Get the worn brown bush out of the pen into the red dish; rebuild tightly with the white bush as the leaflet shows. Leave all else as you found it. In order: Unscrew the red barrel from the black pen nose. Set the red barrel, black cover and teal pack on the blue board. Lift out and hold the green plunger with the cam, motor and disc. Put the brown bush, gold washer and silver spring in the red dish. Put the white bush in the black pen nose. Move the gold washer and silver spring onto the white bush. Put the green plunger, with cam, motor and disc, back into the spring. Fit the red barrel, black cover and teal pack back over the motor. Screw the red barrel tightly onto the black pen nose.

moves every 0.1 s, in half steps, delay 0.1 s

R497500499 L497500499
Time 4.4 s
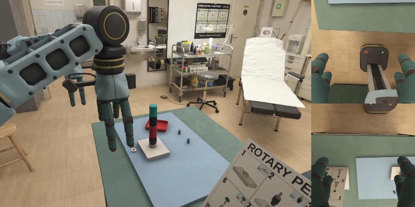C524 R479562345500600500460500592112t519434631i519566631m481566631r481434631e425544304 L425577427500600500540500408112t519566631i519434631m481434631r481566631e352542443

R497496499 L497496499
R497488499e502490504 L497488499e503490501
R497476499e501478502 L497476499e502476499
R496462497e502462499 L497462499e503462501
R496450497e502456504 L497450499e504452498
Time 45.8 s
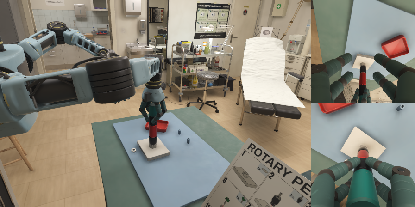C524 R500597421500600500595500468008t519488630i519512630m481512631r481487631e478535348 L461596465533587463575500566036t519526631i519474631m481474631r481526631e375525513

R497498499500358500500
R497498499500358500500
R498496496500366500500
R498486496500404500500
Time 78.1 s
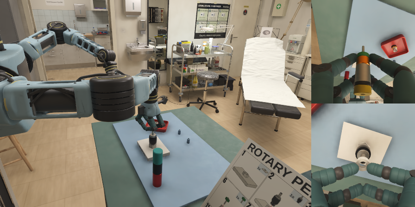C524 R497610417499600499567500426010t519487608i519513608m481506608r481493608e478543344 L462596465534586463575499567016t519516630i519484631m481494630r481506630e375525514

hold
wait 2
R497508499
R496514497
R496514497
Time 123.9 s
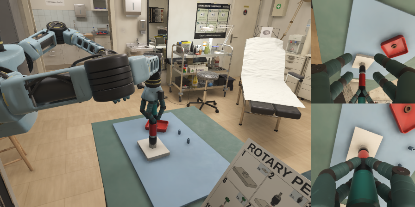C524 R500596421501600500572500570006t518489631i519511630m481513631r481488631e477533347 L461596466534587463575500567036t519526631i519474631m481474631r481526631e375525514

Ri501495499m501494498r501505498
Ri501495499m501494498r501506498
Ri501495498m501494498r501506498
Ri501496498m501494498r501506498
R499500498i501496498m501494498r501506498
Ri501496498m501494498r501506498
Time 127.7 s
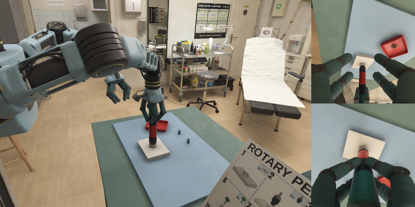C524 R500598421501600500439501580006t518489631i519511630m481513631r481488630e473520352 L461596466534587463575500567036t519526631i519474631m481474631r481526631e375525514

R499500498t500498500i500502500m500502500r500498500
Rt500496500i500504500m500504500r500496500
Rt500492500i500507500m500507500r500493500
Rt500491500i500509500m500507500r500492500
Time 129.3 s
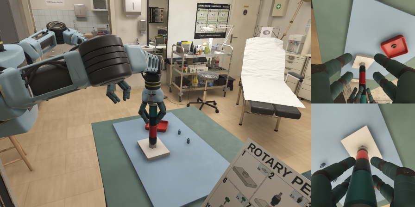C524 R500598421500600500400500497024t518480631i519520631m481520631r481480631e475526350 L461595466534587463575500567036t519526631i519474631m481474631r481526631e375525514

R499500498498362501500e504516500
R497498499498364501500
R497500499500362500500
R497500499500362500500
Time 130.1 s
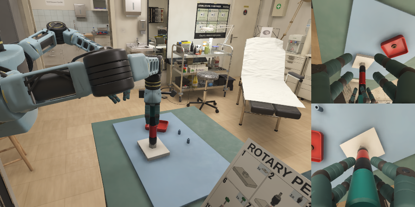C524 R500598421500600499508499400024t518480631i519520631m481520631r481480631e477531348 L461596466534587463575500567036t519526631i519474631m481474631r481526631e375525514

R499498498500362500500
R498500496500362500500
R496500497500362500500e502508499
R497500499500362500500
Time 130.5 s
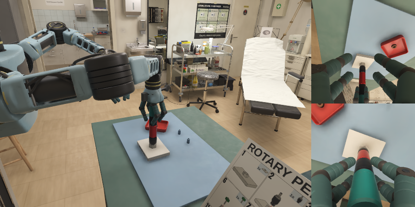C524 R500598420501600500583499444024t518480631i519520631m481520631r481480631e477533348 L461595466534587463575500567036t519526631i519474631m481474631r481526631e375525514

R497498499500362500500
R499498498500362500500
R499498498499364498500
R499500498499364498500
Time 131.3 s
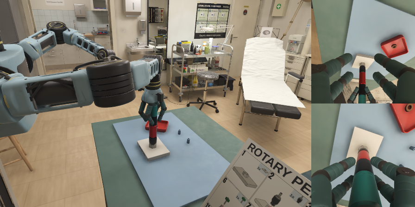C524 R500598421501600500569500572024t518480631i519520631m481520631r481480631e478536347 L461595466534587463575500567036t519526631i519474631m481474631r481526631e375525514

hold
hold
R501496497
Rt500504500i500495500m500495500r500504500
R502496499
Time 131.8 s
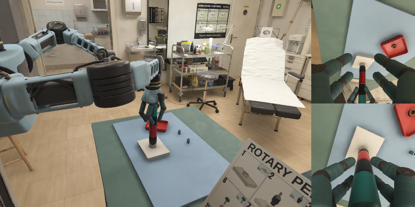C524 R500598421500600499566500575023t518480631i519520631m481520631r481480631e478536347 L461595466534587463575500567036t519526631i519474631m481474631r481526631e375525514

Rt500504500i500495500
Rt500504500i500495500m500495500r500504500
Rt500504500i500495500m500495500r500504500
Rt500504500i500495500m500495500
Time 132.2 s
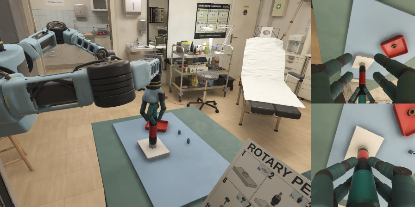C524 R500598421500600499566500575014t518485631i519515631m481515631r481484631e478536348 L461596466534587463575500567036t519526631i519474631m481474631r481526631e375525514

Rt500499500i500495500m500501500r500504500
Rt500502499i500496498m500496498r500503499
R498500496501506502500t500503498i500494497m500494497r500505498
R498500496503544501500t500504499i500495497e499492503
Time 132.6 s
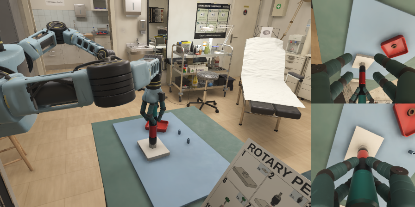C524 R500597421500600499566500575010t519486631i519512632m481514631r481486631e478536348 L461595466534587463575500567036t519526631i519474631m481474631r481526631e375525514

R499498498502588499500
R499498498500620500500
R497498499500634500500
R497498499500636500500
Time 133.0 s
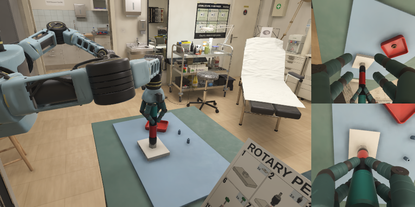C524 R500598421500600500590500544007t519487631i519510630m481512630r481487630e477535348 L461596466534587463575500567036t519526631i519474631m481474631r481526631e375525514

R497498499500638500500
R498498496502638499500e498488505
R498498496502638499500
R498498496502638499500
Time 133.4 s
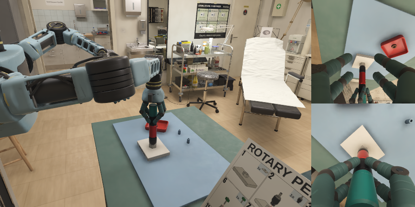C524 R500598421500600500594500466007t519488631i519510630m481512630r481487630e477534348 L461596466534587463575500567036t519526631i519474631m481474631r481526631e375525514

R497498499500638500500
R497498499500638500500
R497498499500636500500e497488506
R499498498500636500500
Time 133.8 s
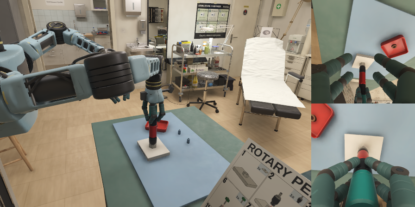C524 R500598421500600500531500405007t519488631i519511630m481512630r481487630e477531348 L461596466534587463575500567036t519526631i519474631m481474631r481526631e375525514

R499498498500638500500
R497498499500638500500
R497498499500638500500e496484509
R497498499500638500500
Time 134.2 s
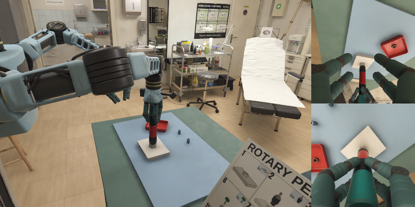C524 R500598421500600500462500407007t519488631i519511630m481512630r481487630e476530349 L461595466534587463575500567036t519526631i519474631m481474631r481526631e375525514

R497498499500638500500
R499498498500638500500
R499500498500636500500
R499498498500636500500e493482513
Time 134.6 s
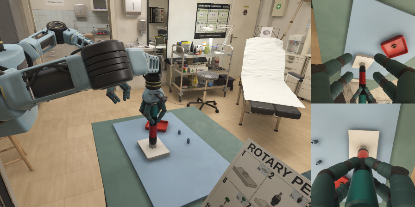C524 R500598421500600500407500463007t519488631i519510630m481512630r481487630e476527349 L461596466534587463575500567036t519526631i519474631m481474631r481526631e375525514

R499498498500636500500
R496498497500638500500
R497498499500638500500
R498498496500638500500
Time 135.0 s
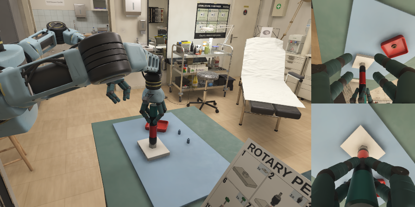C524 R500598421500600500409500541007t519488631i519510630m481512630r481487630e474524351 L461596466534587463575500567036t519526631i519474631m481474631r481526631e375525514

R499500498503630501500t500502499i500498499m500497499r500502499
R499498498502592499500t500501500i500499500m500499500r500501500
R498498496500550500500t500499500i500501500m500501500r500499500
Rt500496500i500503500m500503500r500497500
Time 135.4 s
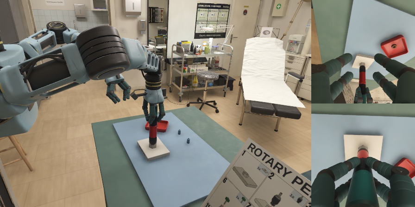C524 R500598421500600500460500592007t519488630i519511630m481512630r481487630e473521352 L461595466534587463575500567036t519526631i519474631m481474631r481526631e375525514

Rt500494500i500505500m500505500r500495500
Rt500494500i500508500m500506500r500493500
Ri500508500m500507500r500495500
Ri500505500m500504500r500498500
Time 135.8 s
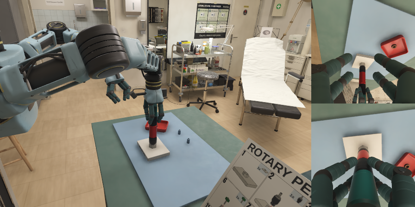C524 R500598421500600500467500594017t519482631i519515631m481516631r481483631e473521352 L461596466534587463575500567036t519526631i519474631m481474631r481526631e375525514

R497500499500492500500i500502500m500501500
R497500499500456500500
R497500499500412500500i500499500
R499498498500380500500e505514497
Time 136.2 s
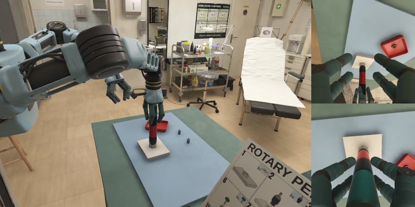C524 R500598421500600500461500592023t519480631i519520631m481520631r481481631e473521352 L461595466534587463575500567036t519526631i519474631m481474631r481526631e375525514

R499498498500366500500
R499500498500364500500
R499500498500362500500
R499498498500362500500
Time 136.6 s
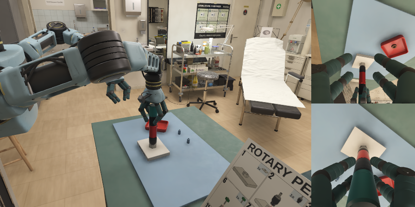C524 R500598421500600500409500543023t519480631i519519631m481519631r481481631e474524351 L461596466534587463575500567036t519526631i519474631m481474631r481526631e375525514

R499498498500362500500
R496500497502362499500
R496500497502364499500e504510498
R496500497502364499500
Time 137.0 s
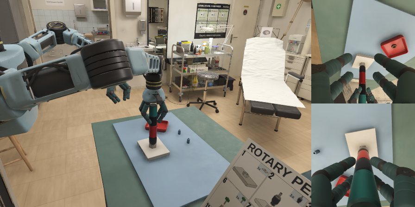C524 R500598421500600500411500455023t519480631i519519631m481519631r481481631e476528349 L461596466534587463575500567036t519526631i519474631m481474631r481526631e375525514

R499498498499364498500
R499498498499362498500
R499498498499362498500
R499500498500362500500
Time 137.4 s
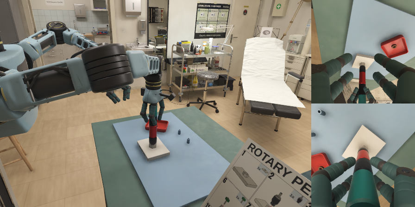C524 R500598421500600500461500408023t519480631i519519631m481519631r481481631e476529349 L461595466534587463575500567036t519526631i519474631m481474631r481526631e375525514

R496500497500362500500
R497500499500362500500
R499500498500362500500e502510499
R499498498500362500500
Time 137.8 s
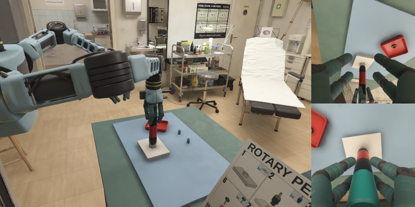C524 R500598421500600500549500413023t519480631i519519631m481519631r481481631e477532348 L461595466534587463575500567036t519526631i519474631m481474631r481526631e375525514

R499498498500364500500
R498498496500364500500
R499500498500362500500
R498500496500362500500
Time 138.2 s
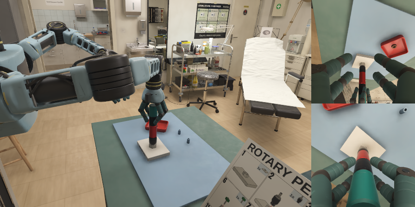C524 R500598421500600500594500465023t519480631i519519631m481519631r481481631e477534348 L461596466534587463575500567036t519526631i519474631m481474631r481526631e375525514

R497500499500362500500e501508502
R497500499500362500500
R497498499500370500500
R497498499500408500500
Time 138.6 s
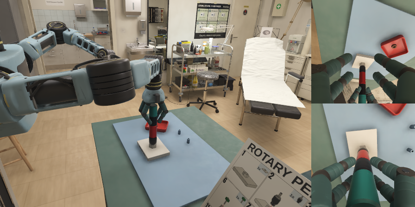C524 R500598421500600500590500543023t519480631i519519631m481519631r481481631e478535348 L461596466534587463575500567036t519526631i519474631m481474631r481526631e375525514

R499498498500450500500
hold
hold
hold
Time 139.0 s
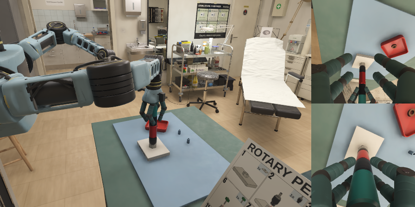C524 R501598421500600500565500576023t519480631i519519631m481519631r481481631e478536347 L461595466534587463575500567036t519526631i519474631m481474631r481526631e375525514

hold
Rt500504500i500496500m500496500r500504500
hold
Rt500504500i500496500
Rt500504500i500496500m500496500r500504500
Rt500504500i500496500m500496500
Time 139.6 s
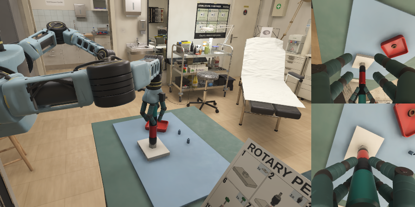C524 R501598421500600500565500576015t519484631i519516631m481516631r481484630e478536347 L461596466534587463575500567036t519526631i519474631m481474631r481526631e375525514

Rt500504500i500496500r500504500
Rt500499500i500498500m500496500r500504500
Rt500501500i500499500m500499500r500500501
Rt500504499i500494498m500495498r500504498
Ri500495498m500496498
R497500499500524500500t500503499r500504498
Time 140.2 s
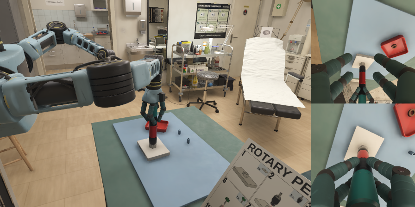C524 R501598421500600500565500576009t519488631i519513631m481512631r481487631e478536347 L461596466534587463575500567036t519526631i519474631m481474631r481526631e375525514

R497500499500568500500
R497498499500606500500e497490504
R498498496502628499500
R498498496502636499500
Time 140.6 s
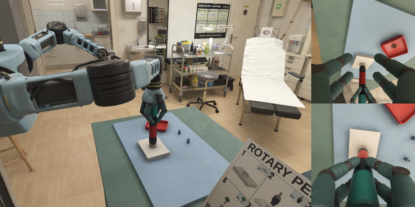C524 R500598421500600500593500536008t519488631i519512630m481512630r481488630e478535348 L461596466534587463575500567036t519526631i519474631m481474631r481526631e375525514

R499498498502638499500t500503499i500496499m500496499
R497498499500638500500
R497498499500638500500e497486506
R497498499500638500500
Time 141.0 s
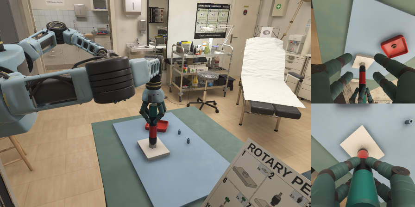C524 R500598421500600500594500467007t519488631i519512631m481512630r481488630e477534348 L461595466534587463575500567036t519526631i519474631m481474631r481526631e375525514

R499498498500638500500
R499498498502638499500
R499500498502638499500
R497500499502638499500
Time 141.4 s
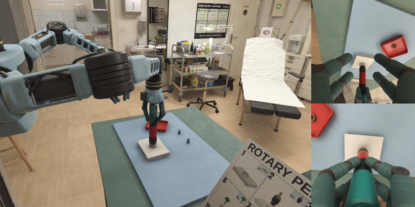C524 R501598421500600500541500409007t519488631i519511631m481512630r481488630e477532348 L461595466534587463575500567036t519526631i519474631m481474631r481526631e375525514

R497500499500638500500e496488505
R497498499501638502500
R499498498501638502500
R499500498500638500500e496484509
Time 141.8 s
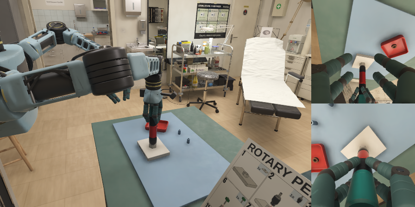C524 R500598421500600500463500407007t519488631i519511631m481512630r481488630e476530349 L461596466534587463575500567036t519526631i519474631m481474631r481526631e375525514

R499500498500638500500
R496498497500638500500
R497498499500638500500
R499500498500638500500
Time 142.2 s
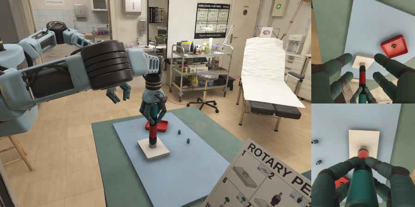C524 R500598421500600500404500472007t519488631i519511631m481512630r481488630e476527349 L461595466534587463575500567036t519526631i519474631m481474631r481526631e375525514

R499500498500636500500e493484513
R498500496501636502500
R497498499501638502500
R499498498501638502500
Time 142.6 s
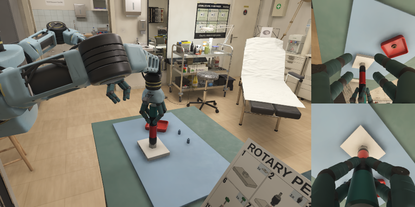C524 R500598421500600500413500550007t519488631i519511631m481512630r481488630e474524351 L461596466534587463575500567036t519526631i519474631m481474631r481526631e375525514

R499498498500638500500
R499500498500614500500t500501499i500498499m500498499r500502499
R498500496500570500500t499500500i500499500m500499500r500499500
Rt500498500i500502500m500502500r500498500
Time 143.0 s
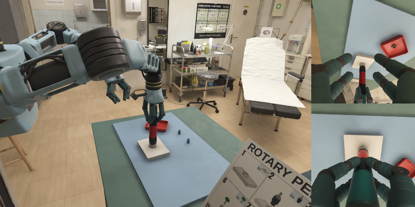C524 R500598421500600500460500592007t519488631i519511631m481512630r481488630e474522352 L461596466534587463575500567036t519526631i519474631m481474631r481526631e375525514

R499498498500508500500t500496500i500505500m500505500r500496500
Rt500493500i500507500m500507500r500493500
Ri500508500m500507500r500493500
Ri500505500r500496500
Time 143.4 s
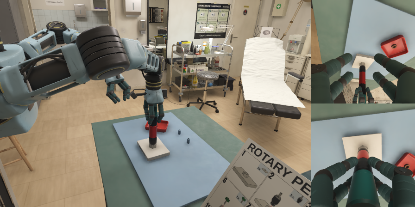C524 R501598421500600500467500594020t519482631i519518631m481518631r481482630e473522352 L461596466534587463575500567036t519526631i519474631m481474631r481526631e375525514

Ri500502500m500502500
R496500497500476500500
R498500496500432500500r500500501
R498500496500392500500e505512497
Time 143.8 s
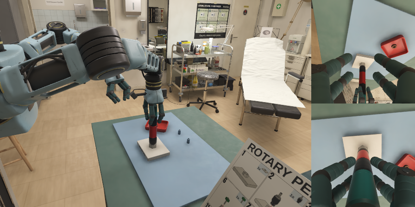C524 R500598421500600500455500589023t519480631i519520631m481520631r481480630e474522352 L461595466534587463575500567036t519526631i519474631m481474631r481526631e375525514

R499500498500370500500
R497498499500362500500
R497498499500360500500
R497498499502360499500
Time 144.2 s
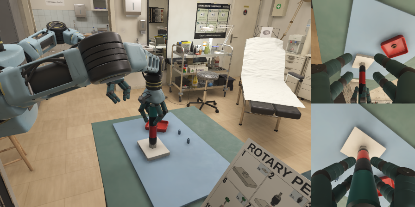C524 R500598421500600500405500532023t519480631i519520631m481520631r481480631e475525351 L461595466534587463575500567036t519526631i519474631m481474631r481526631e375525514

R499500498502360499500
R498500496501360497500
R498500496499360498500e504514500
R499498498499360498500
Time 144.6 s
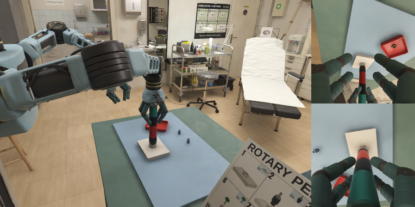C524 R500598421500600500408500462023t519480631i519520631m481520631r481480631e476527349 L461596466534587463575500567036t519526631i519474631m481474631r481526631e375525514

R497500499500360500500
R497498499500360500500
R499500498500362500500
R499500498500362500500e502512499
